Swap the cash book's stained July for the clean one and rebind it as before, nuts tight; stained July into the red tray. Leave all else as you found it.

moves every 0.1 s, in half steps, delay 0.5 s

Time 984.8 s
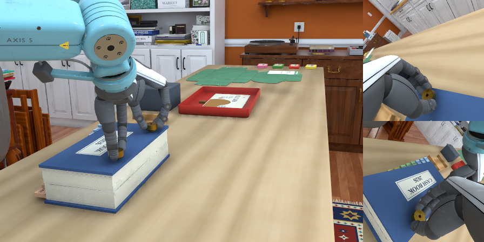C517 R474558404500600499506501600018t515530624i524562625m506563625e410506358 L486558441501600500411501455018t516470624i524437625m506437625e455485496

R500502498500570500500 L498500500500570500500
R500502498500568500500e495448509 L498498500500570500500
R498504498500568500500e501474508 L498500500500570500500e502506552
R498504498500570500500 L498500500500570500500
R500502498500572500500 L498498502500570502500
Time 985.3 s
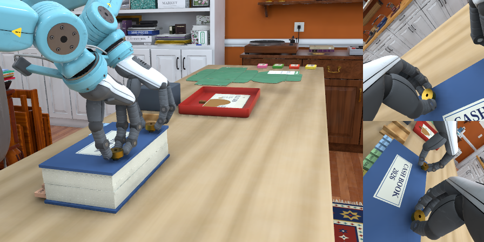C517 R473558404500600499560501580017t515530624i524562626m506563625e400497347 L486558441500600500401500512018t516469624i524437625m506437625e457483513

R500502500500572500500 L498500502500570502500
R500502500498570500500 L500498500498570500500
R500502498498568500500e532492540 L500498500498568500500e509558521
R500502498500568500500 L500498500500570500500
R500502500500570500500 L500500500500570500500
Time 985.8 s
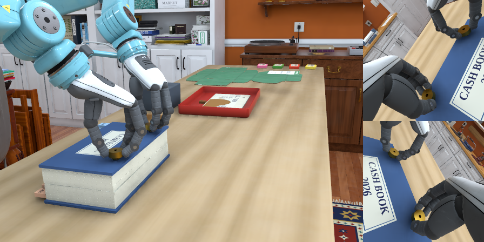C517 R473558404500600500597500522017t515530624i524562626m506563625e399487349 L486558441500600501432500573017t515469624i523437625m506436625e457484526

R500502500500572500500e536500553 L500500500500570498500
R500502500498572500500 L500498500500572498500
R500502500498570500500t502513496m500495498 L500498500500572500500
R500502500500568500500t502511497i498494498m500496499e530512552 L500500500500570500500
R500502500500570500500t502513496m500495498 L500500500500570498500
